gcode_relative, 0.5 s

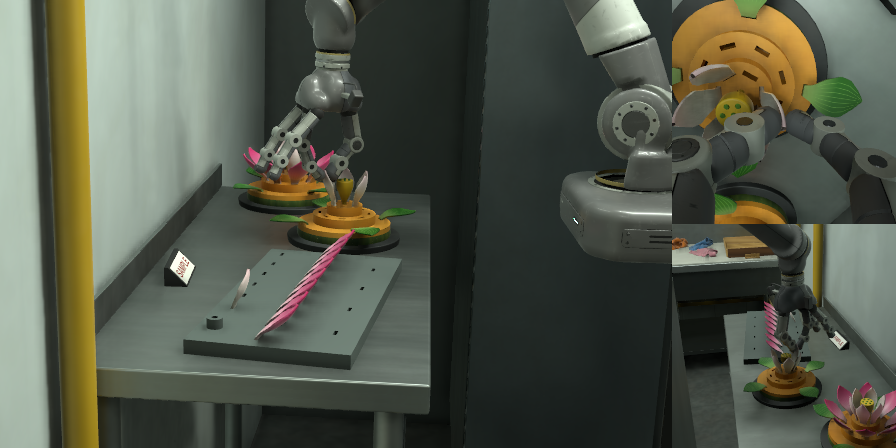R 558 -178 133, 5 2 -100, 89 44 5, 1, tips 0 -14 176, 30 108 169, 0 10 178, -30 108 169. Base. Camera 497 1747 527, 2 -97 -25, -100 -3 2

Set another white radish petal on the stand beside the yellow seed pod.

G91 G1 X0.0 Y0.1 Z-7.2 A0.0 B0.0 C0.0 S0.0
M100 (thumb) 0.0 -2.2 1.0
M100 (middle) 0.0 3.0 1.6
